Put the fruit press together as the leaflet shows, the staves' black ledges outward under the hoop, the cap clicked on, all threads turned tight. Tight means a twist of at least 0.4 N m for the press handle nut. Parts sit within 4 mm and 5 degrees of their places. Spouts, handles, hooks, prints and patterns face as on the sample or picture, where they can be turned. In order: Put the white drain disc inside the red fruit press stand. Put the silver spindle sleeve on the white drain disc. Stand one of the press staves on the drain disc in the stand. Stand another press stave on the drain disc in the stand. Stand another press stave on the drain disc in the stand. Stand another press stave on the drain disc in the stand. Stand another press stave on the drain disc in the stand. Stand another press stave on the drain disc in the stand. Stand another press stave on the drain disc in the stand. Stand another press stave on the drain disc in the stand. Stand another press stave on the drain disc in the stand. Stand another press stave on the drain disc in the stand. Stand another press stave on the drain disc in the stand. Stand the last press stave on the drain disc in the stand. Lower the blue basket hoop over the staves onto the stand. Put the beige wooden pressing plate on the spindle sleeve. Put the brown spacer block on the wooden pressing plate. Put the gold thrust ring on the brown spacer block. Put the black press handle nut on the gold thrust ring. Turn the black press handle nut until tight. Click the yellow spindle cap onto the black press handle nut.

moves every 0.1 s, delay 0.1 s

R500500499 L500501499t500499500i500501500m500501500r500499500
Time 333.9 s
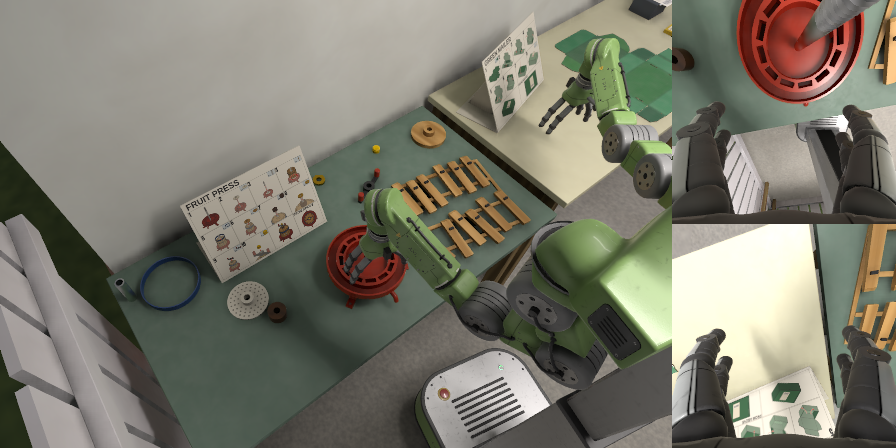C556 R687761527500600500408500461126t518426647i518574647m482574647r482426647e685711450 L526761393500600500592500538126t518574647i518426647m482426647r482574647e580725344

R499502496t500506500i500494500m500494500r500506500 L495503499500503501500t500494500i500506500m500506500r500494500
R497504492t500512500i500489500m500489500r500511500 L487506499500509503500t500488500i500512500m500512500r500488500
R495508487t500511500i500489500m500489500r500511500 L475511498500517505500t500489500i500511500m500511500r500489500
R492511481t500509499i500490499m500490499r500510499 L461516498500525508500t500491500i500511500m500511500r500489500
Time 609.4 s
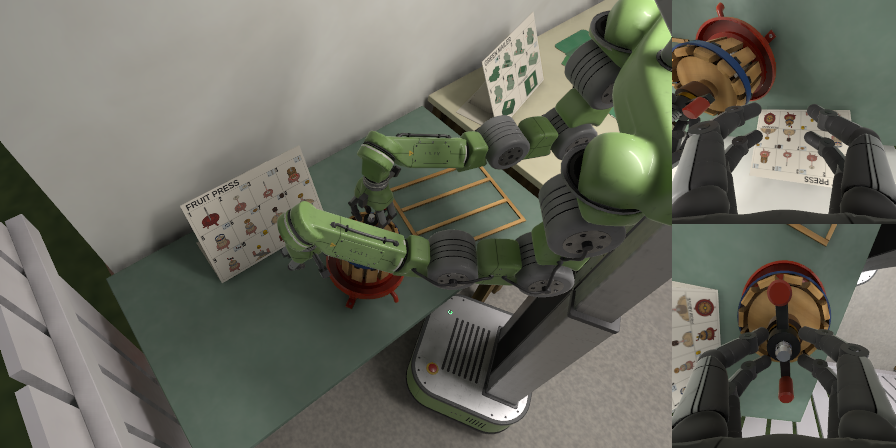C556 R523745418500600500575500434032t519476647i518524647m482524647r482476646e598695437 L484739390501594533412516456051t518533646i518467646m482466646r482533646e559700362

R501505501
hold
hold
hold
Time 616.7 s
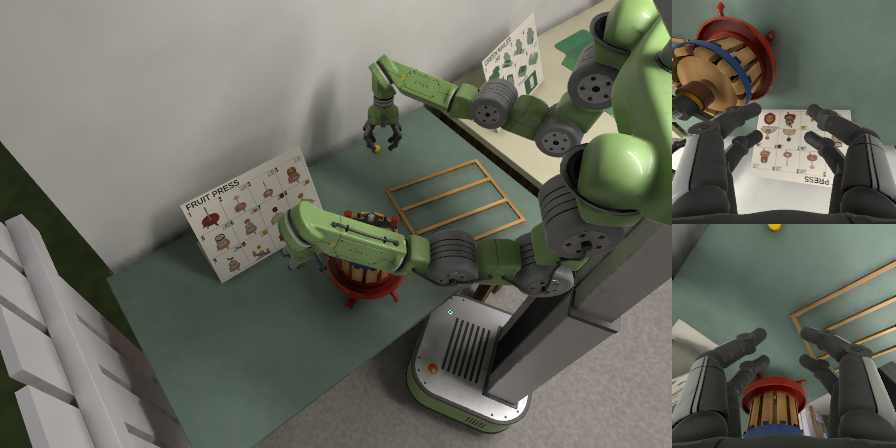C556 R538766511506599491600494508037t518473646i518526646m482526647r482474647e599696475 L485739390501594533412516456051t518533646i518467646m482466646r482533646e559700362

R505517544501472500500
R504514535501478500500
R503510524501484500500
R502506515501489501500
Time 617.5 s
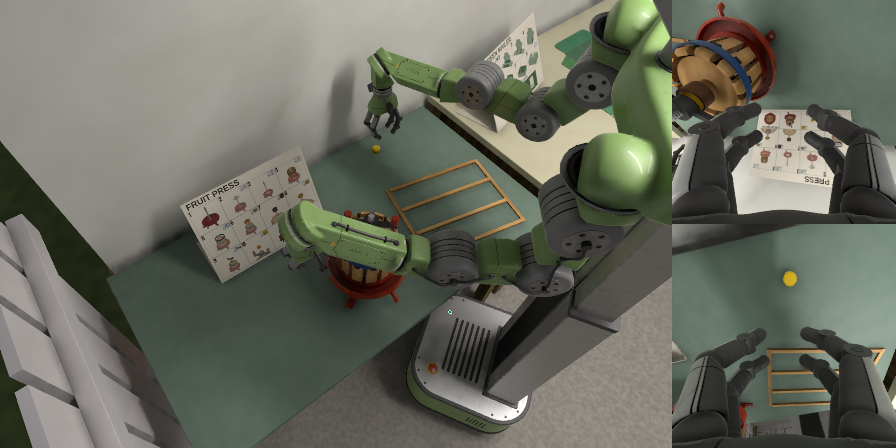C556 R540773529510599494589494545037t518473646i518526646m482526647r482474647e593693486 L485739390501594533412516456051t518533646i518467646m482466646r482533646e559700362

hold
hold
R500500499
R500500498
hold
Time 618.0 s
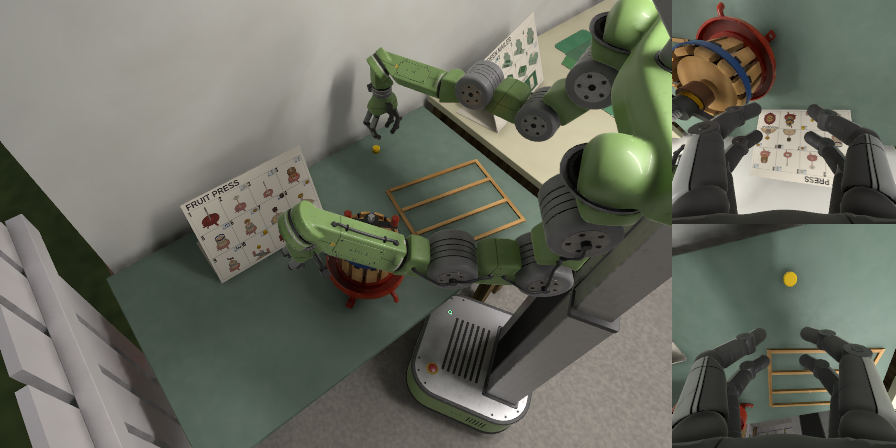C556 R540773529510599495589494545037t518473646i518526646m482526647r482474647e593693485 L485739390501595533412516456051t518533646i518467646m482466646r482533646e559700362

hold
hold
R501503499 L501503500
R501509500e499506501 L501509500e498505501
R500516500e498514501 L501517500e498513500
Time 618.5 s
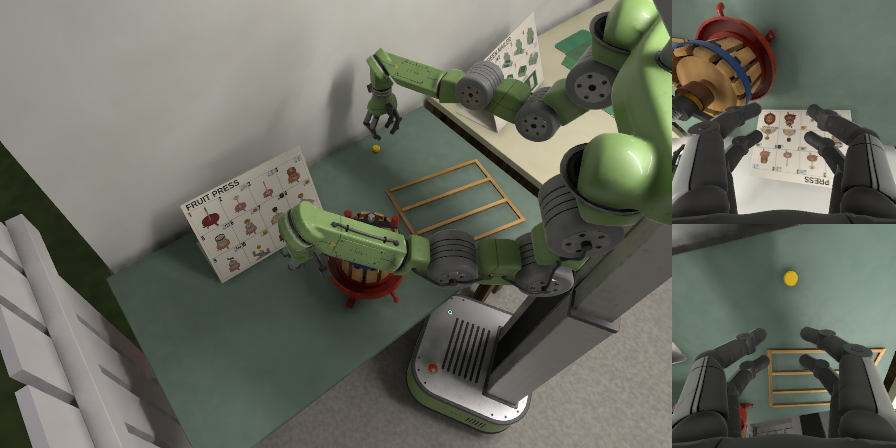C556 R540775529510599495589494545037t518473646i518526646m482526647r482474647e593695485 L485741390501594533412516456051t518533646i518467646m482466646r482533646e559702362

R501523500e498519501 L501524499e498519500
R500526499e498520501 L501526499e498521500
R501526499e499521501 L501526499e498521500
R501523500e499521500 L501524500e498520501
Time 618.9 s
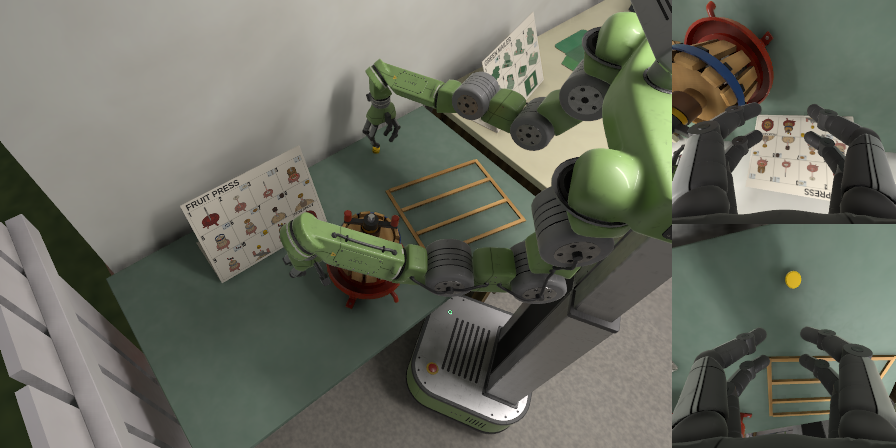C556 R540785528510599494589494545037t518473646i518526646m482526647r482474647e593704486 L485751390501594533412516456051t518533646i518467646m482466646r482533646e559712362

R501522500e499520501 L501522500e497520501
R501520499e499519500 L501520500e497519501
R501515499e500516500 L501515499e497515500
R501508500e499508500 L501507499e497506500
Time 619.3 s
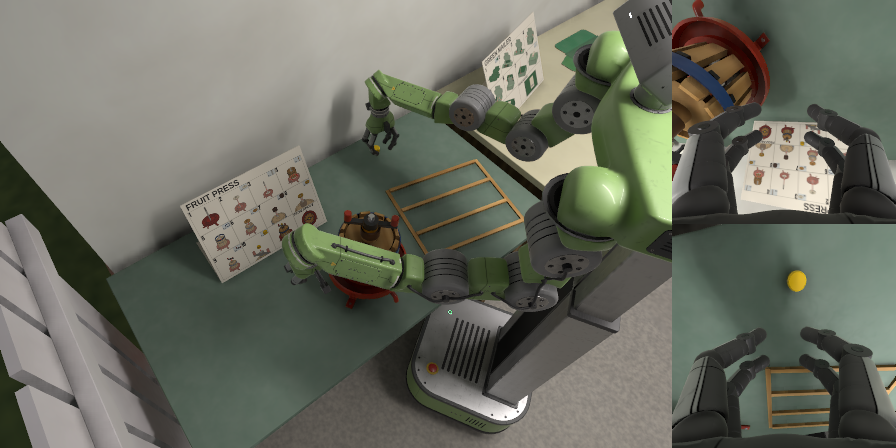C556 R540793528510599495589494545037t518473646i518526646m482526647r482474647e593714485 L485759390501595533412516456051t518533646i518467646m482466646r482533646e559721362

hold
hold
R501501499
hold
hold
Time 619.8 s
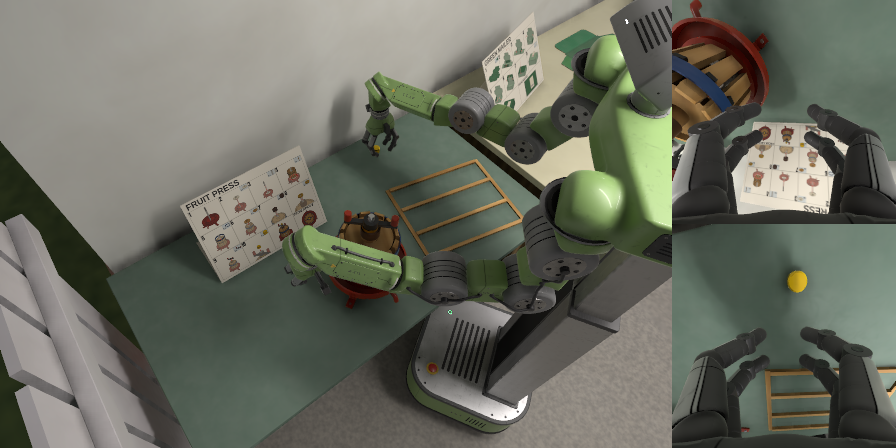C556 R540794529510599495589494545037t518473646i518526646m482526647r482474647e593714485 L485760390501595533412516456051t518533646i518467646m482466646r482533646e559721362

hold
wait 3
R502505507501497502500
R502510517502494504500e503511506 Le498496500
R503516526502491506500 L501501500
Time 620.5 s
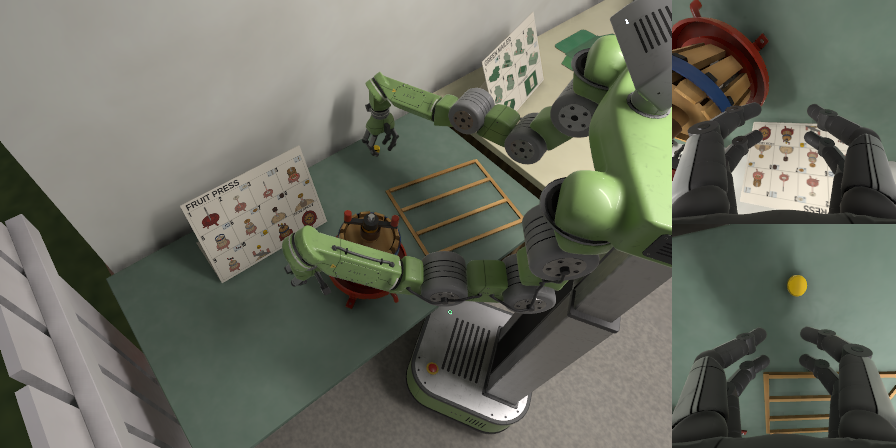C556 R540796532507600496587496549037t518473646i518526646m482526647r482474647e594717487 L485760390501594533412516456051t518533646i518467646m482466646r482533646e559721362

R504520531503489507500
R503520524503491505500
R502522513502495503500
R501520505
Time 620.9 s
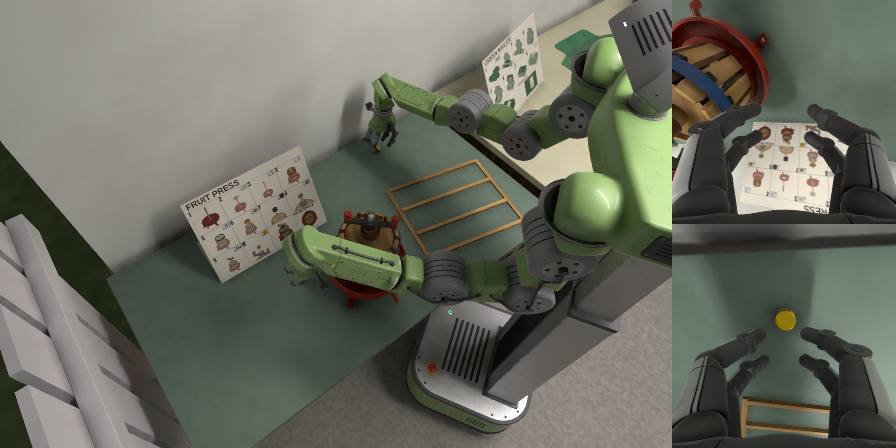C556 R541806542500600500580500559037t518473646i518526646m482526647r482474647e594720491 L485760390501595533412516456051t518533646i518467646m482466646r482533646e559721362

R501518500
R500516499
R500514499
R501509499
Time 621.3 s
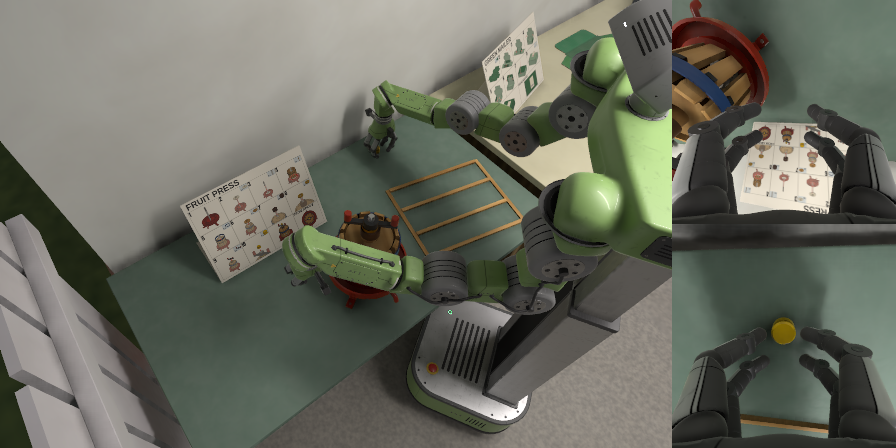C556 R541812542500600500580500559037t518473646i518526646m482526647r482474647e593722493 L485760390501594533412516456051t518533646i518467646m482466646r482533646e559721362

hold
hold
hold
Rt500502500i500498500m500497500r500503500
R500500500t500508500i500492500m500491500r500509500
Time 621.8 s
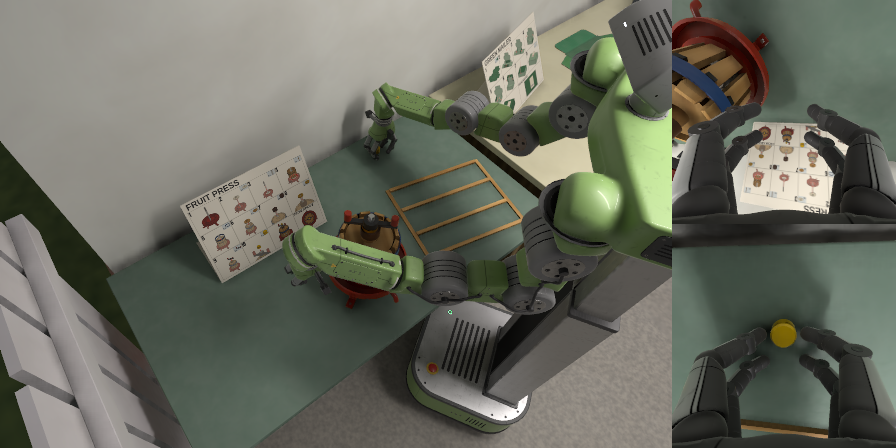C556 R541812542500600500581500559036t518474646i518526646m482526647r482474647e594723493 L485760390501594533412516456051t518533646i518467646m482466646r482533646e559721362

Rt500512500i500489500m500488500r500512500
Rt500512500i500489500m500489500r500511500
Rt500499500i500501500m500494500r500506500
Rt500507497i500489496m500491496r500508496
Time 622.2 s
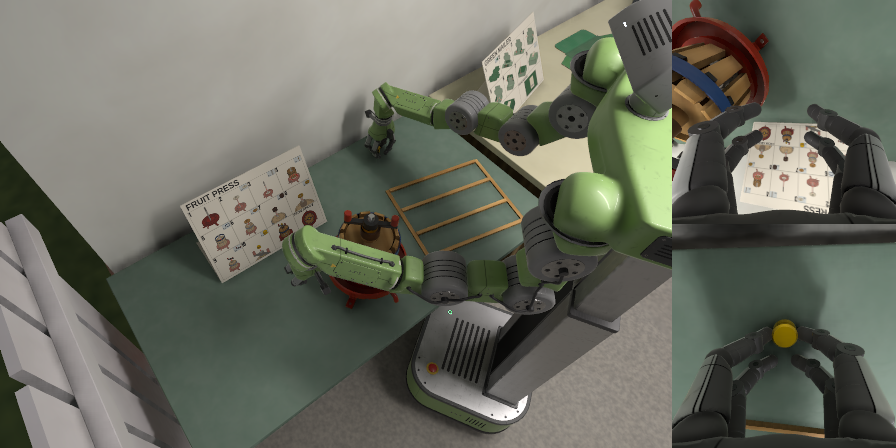C556 R541812542500600500581500559025t518480647i518522647m482513647r482487647e593723493 L485760390501594533412516456051t518533646i518467646m482466646r482533646e559721362

Rt500520491i500470486m500476487r500524487
Rt500532483i500457475m500464475r500536475
Rt500535479i500453469m500466474r500534474
Ri500453469m500466475r500534475
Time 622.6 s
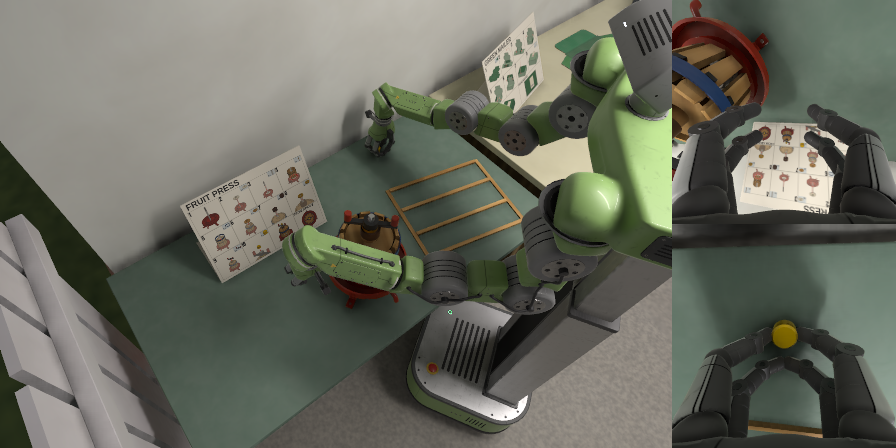C556 R541812542500600500581500559020t518483646i518520646m482505642r482495642e593723493 L485760390501595533412516456051t518533646i518467646m482466646r482533646e559721362

Rt500534480i500452468
hold
Ri500452469
R501499499
R501492500
R500483499
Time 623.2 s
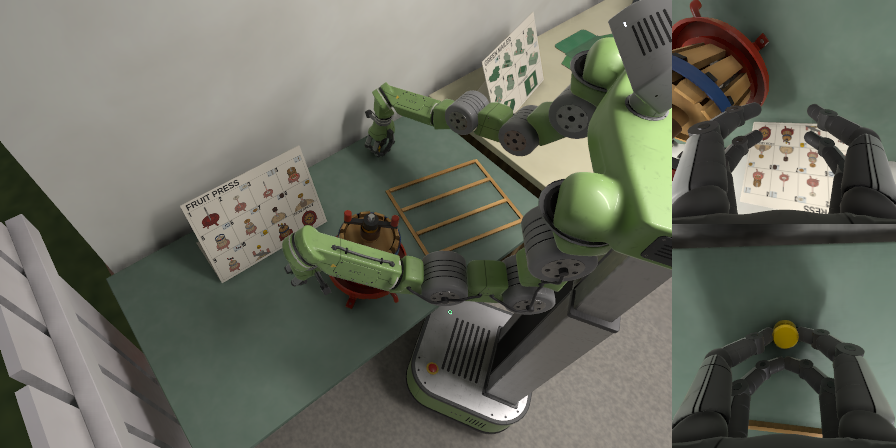C556 R541811542500600500580500559020t519484646i518520646m482505642r482496642e594722492 L485760390501595533412516456051t518533646i518467646m482466646r482533646e559721362

R498473492501504500500
R496467481503509499500
R493465467505517498500
R489465454507523498500
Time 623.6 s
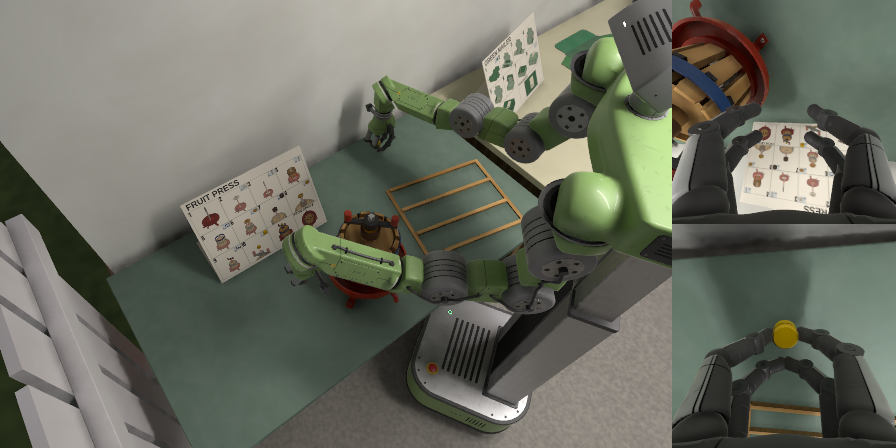C556 R539799537500600503586498551020t519484646i518520646m482505642r482496642e597722484 L485760390501595533412516456051t518533646i518467646m482466646r482533646e559721362

R487466449508526498500
R487467448508527499500
R487468448508527500500
R487468449509526501500
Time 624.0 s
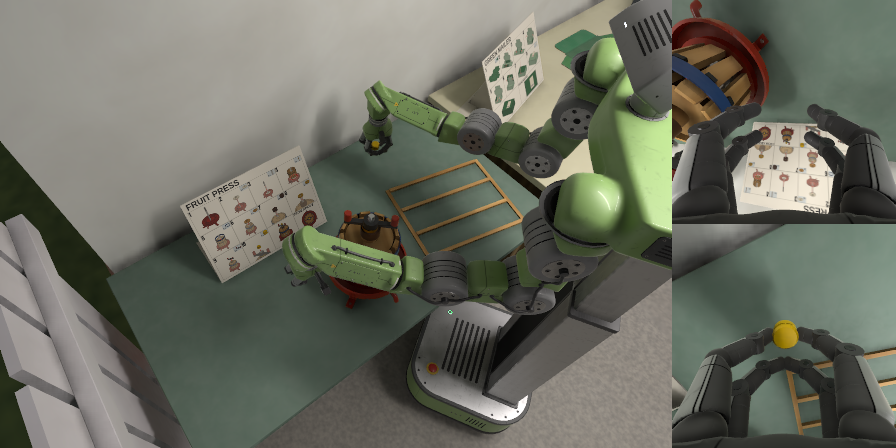C556 R533782513506599516599493510020t519484646i518520646m482505642r482496642e599722469 L485760390501594533412516456051t518533646i518467646m482466646r482533646e559721362

R487468449509525503500
R488468449508524505500
R488468449507523507500
R488467449507522509500
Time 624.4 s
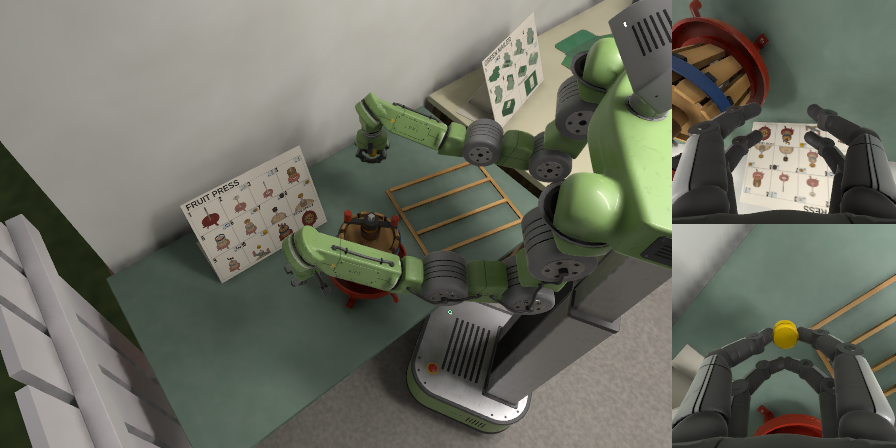C556 R527768492506596527597501474020t519484646i518520646m482505642r482496642e598719458 L485760390501594533412516456051t518533646i518467646m482466646r482533646e559721362

R488468448507520511500
R488468449506519513500
R489468449504518515500
R490469449503517515500
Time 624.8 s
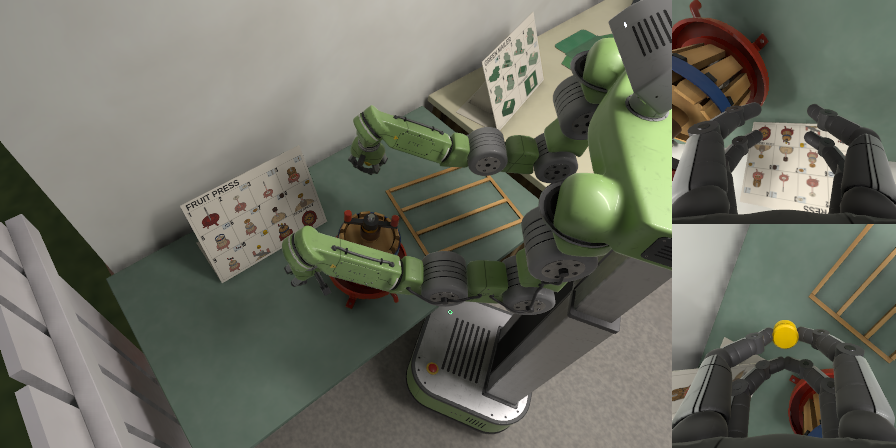C556 R521755473498594535585520451020t519484646i518520646m482505642r482496642e597717448 L485760390501594533412516456051t518533646i518467646m482466646r482533646e559721362

R492471449500517514500
R494472448496519513500
R497474447491522510500
R500477447486524507500e488470486 Le498498500
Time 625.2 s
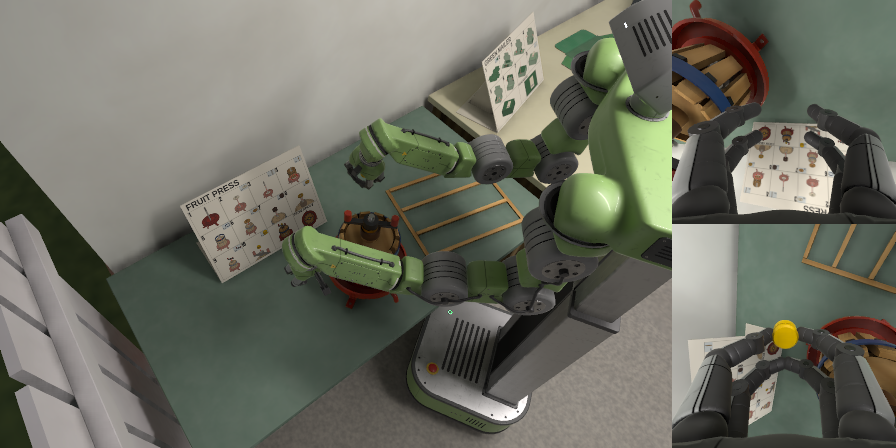C556 R517740447489593534558534426020t519484646i518520646m482505642r482496642e594712439 L485760390501594533412516456051t518533646i518467646m482466646r482533646e559721362

R503480448482526503500
R506484451479526499500
R506489458481523497500
R506492467484519497500
